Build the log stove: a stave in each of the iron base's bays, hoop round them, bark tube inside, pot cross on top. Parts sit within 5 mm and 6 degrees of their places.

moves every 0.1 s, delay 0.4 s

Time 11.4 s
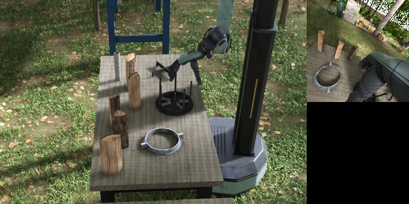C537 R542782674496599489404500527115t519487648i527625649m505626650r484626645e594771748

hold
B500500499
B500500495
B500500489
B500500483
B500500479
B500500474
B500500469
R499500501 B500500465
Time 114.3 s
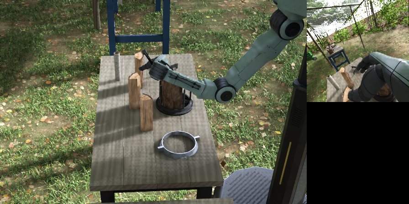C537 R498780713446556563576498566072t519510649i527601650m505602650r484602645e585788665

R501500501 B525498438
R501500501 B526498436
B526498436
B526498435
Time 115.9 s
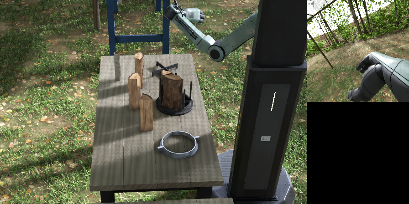C537 R571780856508556583600498491072t519510649i527601650m505602650r484602645e597788761

B519498453
B518498456
B517499459
R499500500 B515499464
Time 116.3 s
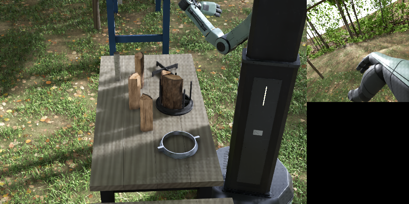C537 R601780877523556580597498474072t519510649i527601650m505602650r484602645e609788779

B513499468
B510499472
B508499477
B507499481
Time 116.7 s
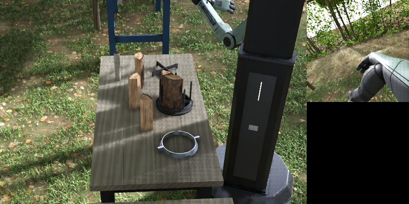C537 R624780889533556576592498462072t519510649i527601650m505602650r484602645e620788790

B505499486
R499500500 B503499492
hold
B500499502
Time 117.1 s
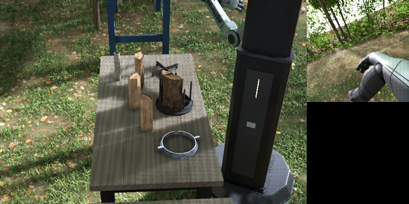C537 R638780894538556574589498455072t519510649i527601650m505602650r484602645e627788796

B501499507
B502499513
B503499519
B504499525
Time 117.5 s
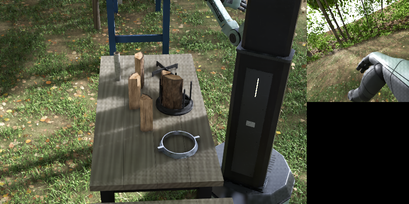C537 R639780895539556573589498454072t519510649i527601650m505602650r484602645e628788797

R499500499 B505499530
B506499535
B507499539
B507499544
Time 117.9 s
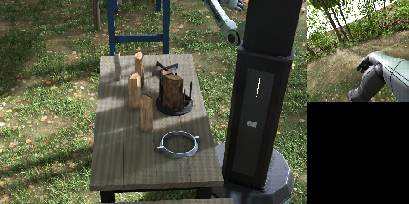C537 R631780895535556575591498459072t519510649i527601650m505602650r484602645e625788797

B508499549
R499499500 B509499552
B510500557
B510500561
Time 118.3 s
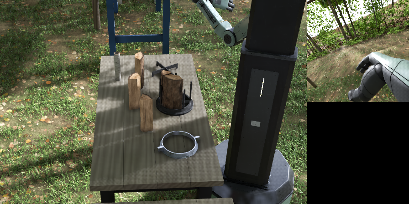C537 R613780894526556579595498470072t519510649i527601650m505602650r484602645e617788796

B510500564
R499500499 B511500566
B512500568
B512500571
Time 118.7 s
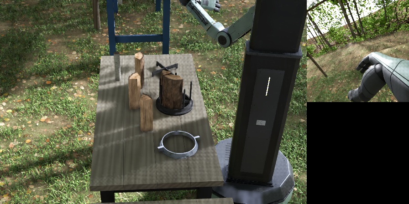C537 R587780889513556582599498485072t519510649i527601650m505602650r484602645e607788793

B512500573
B512500574
B513500575
B513500575
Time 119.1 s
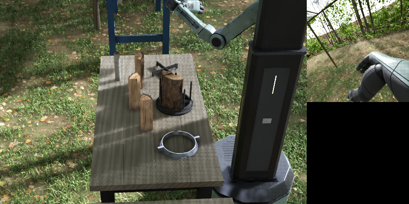C537 R557780878497556583600498505072t519510649i527601650m505602650r484602645e596788788

B512500575
B512500575
B512500573
B512500572
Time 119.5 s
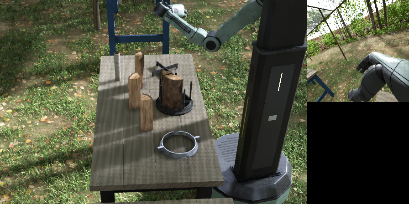C537 R529780859480556581597498526072t519510649i527601650m505602650r484602645e586788780

B512500570
B512500568
B511500566
B510500563
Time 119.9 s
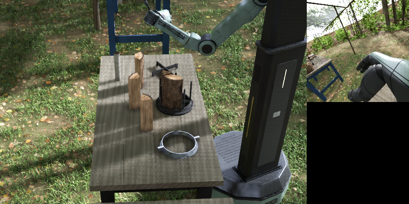C537 R505780835463556574589498546072t519510649i527601650m505602650r484602645e577788769

B510500559
B510500555
B509500551
R500500501 B508500547
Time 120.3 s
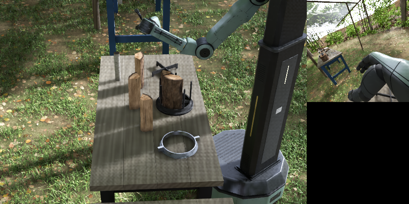C537 R488780810450556566579498562072t519510649i527601650m505602650r484602645e572788759

B507500542
B506500537
R501500501 B506500531
B505500525
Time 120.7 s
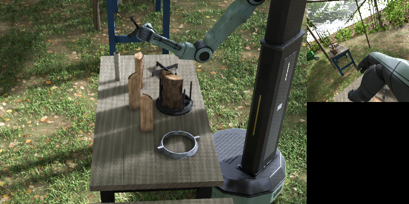C537 R478780788440556558569498573072t519510649i527601650m505602650r484602645e569788750

B504500521
B503500515
R500499501 B502499509
hold
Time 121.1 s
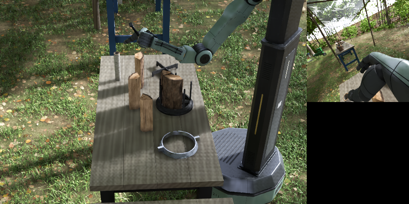C537 R474780773435556552561498579072t519510649i527601650m505602650r484602645e568788744

hold
hold
hold
hold
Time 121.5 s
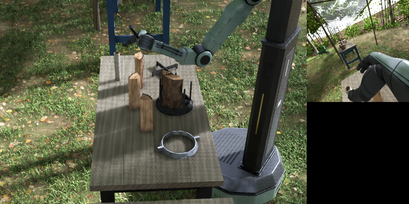C537 R472780768433556549558498581072t519510649i527601650m505602650r484602645e567788742

hold
hold
hold
R502501494500494500500 B500500500
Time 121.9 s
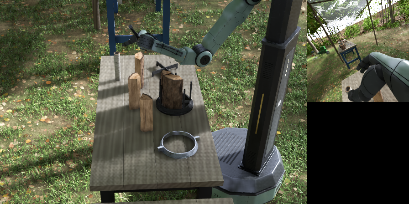C537 R472779768433556550559498581072t519510649i527601650m505602650r484602645e567788742

R505502486500486500500
R507503480500479500500
R508504476499475499500
R509504474499473499500
R508505473500472499500
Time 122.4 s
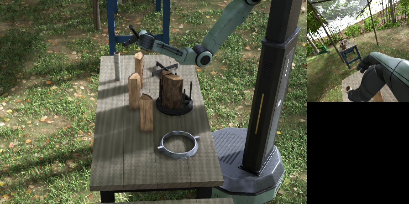C537 R473780766430556545553498585072t519510649i527601650m505602650r484602645e572791743

R507505473500471499500
R507504473500471500500
R507504473500472500500
R506505473499472499500
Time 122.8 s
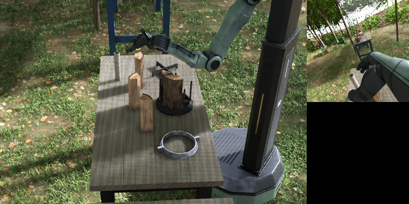C537 R476782754420557515517498599072t519510649i527601650m505602650r484602645e587800746

R505505473499471499500
R505506473500471499500
R505505473500472499500
R504505472500472499500
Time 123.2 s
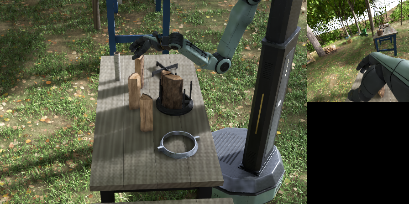C537 R479784740422559479473498596072t519510649i527601650m505602650r484602645e599805753

R503505472500471499500
R503505472500471499500
R502505472500471499500
R502505471501472499500
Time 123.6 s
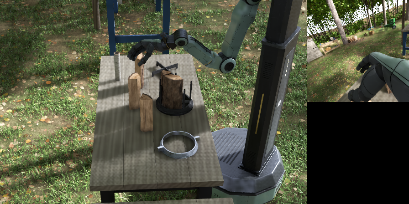C537 R482786726439560448435499576072t519510649i527601650m505602650r484602645e604807758

R502505470501471499500
R502505470500471499500
R502506470500472499500
R502506470501472499500
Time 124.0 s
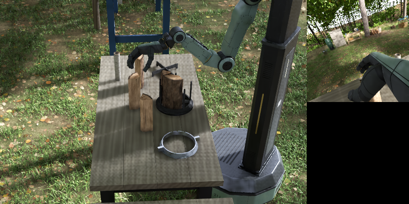C537 R485788712468561428408499540072t519510649i527601650m505602650r484602645e600806759

R502505469501471500500
R502505468501471500500
R502505469501473499500
R502504471501475499500
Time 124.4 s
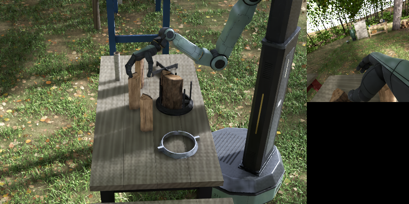C537 R488791698501563422400499497072t519510649i527601650m505602650r484602645e588802759

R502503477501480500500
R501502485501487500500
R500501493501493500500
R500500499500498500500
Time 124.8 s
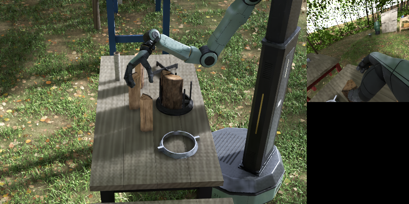C537 R490793684534564431410499456072t519510649i527601650m505602650r484602645e572793754

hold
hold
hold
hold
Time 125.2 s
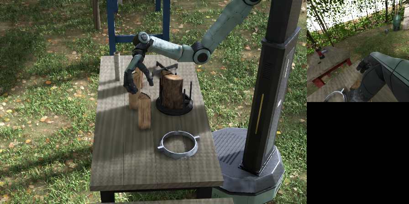C537 R491794678545564438419500441072t519510649i527601650m505602650r484602645e567789752

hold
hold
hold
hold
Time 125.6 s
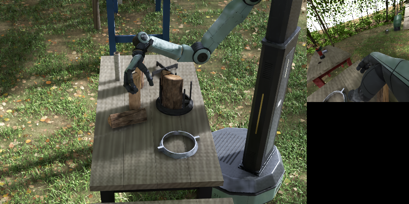C537 R491794679545564438419500441072t519510649i527601650m505602650r484602645e567790752

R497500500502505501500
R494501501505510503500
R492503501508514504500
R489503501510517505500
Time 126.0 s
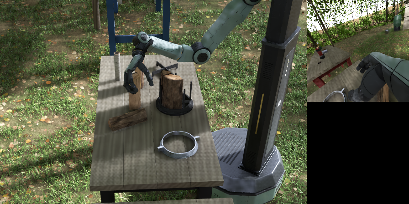C537 R491794679545564438419500441072t519510649i527601650m505602650r484602645e567790752

R487503501511520505500
R487504501511521504500
R487503500512521503500
R486503500513521503500
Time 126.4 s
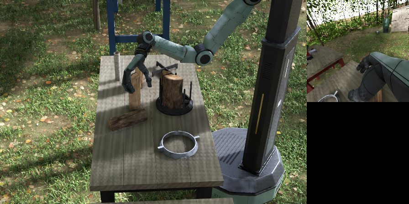C537 R486795679528573438409500459072t519510649i527601650m505602650r484602645e571793751

R487503500512519502500
R488503500511517501500
R491502500508514500500
R494501500506509500500
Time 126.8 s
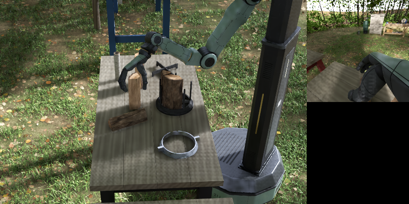C537 R479797680506584447400501490072t519510649i527601650m505602650r484602645e575794745

R497501500503504500500
hold
hold
hold
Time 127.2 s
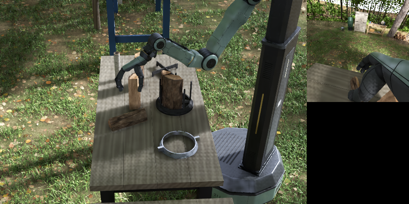C537 R475798681495590458401500511072t519510649i527601650m505602650r484602645e574792739

R500500501
R499500501500501500500
R499500502 B500500501
hold
R500500500 B500500502
B500500503
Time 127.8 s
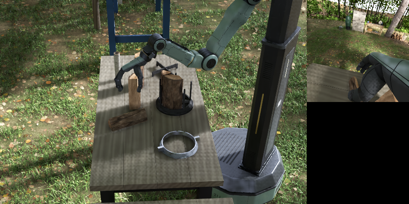C537 R475798681495591458401500512072t519510649i527601650m505602650r484602645e574791739

R499499501 B500500503
R499499503 B499500503
R498500505 B499500503
R498500504500501500500 B500500504
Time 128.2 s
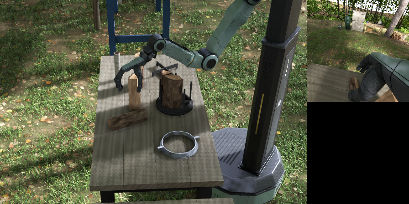C537 R475798680495591458401500513072t519510649i527601650m505602650r484602645e574791738

R498500504 B500500504
R498500504 B500500505
R498500505500501500500 B500500505
R498500506 B499500506
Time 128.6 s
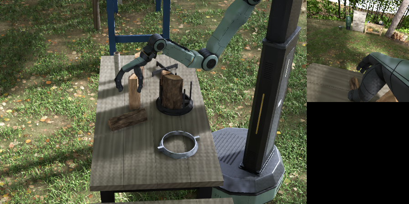C537 R475798680495591458401500512072t519510649i527601650m505602650r484602645e574791738

R497500507501501500500 B499500506
R497499507501501500500 B500500506
R496500507500501500500 B500500507
R496500507 B499500508
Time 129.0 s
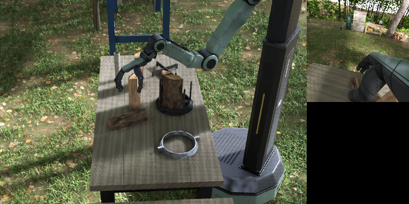C537 R475798679495591458401500512072t519510649i527601650m505602650r484602645e574791738

R497500508500502500500 B499500508
R496499510 B499500507
R495500511500502500500 B499500508
R495500510 B499500509
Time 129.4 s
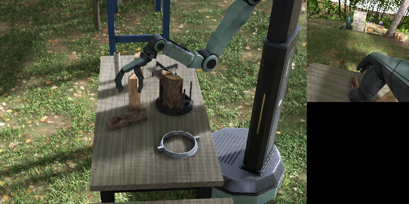C537 R475798679496591458401500511072t519510649i527601650m505602650r484602645e574791737

R496500509500502500500 B500500509
R495500510 B500500509
R494500511500502500500 B499500510
R494500512500502500500 B499500511
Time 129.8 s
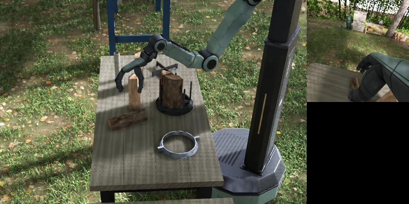C537 R475798679495591458401500511072t519510649i527601650m505602650r484602645e575792737

R495500512500502500500 B499500511
R494500513500502500500 B499500511
R494500513500502500500 B499500511
R494500513500502500500 B499500512
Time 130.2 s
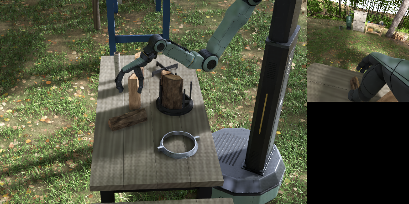C537 R475798678496591458401500511072t519510649i527601650m505602650r484602645e575792736

R494500513500502500500 B499500513
R493500514500503500500 B499500513
R492500516500503500500 B499500513
R492500517500503500500 B499500513
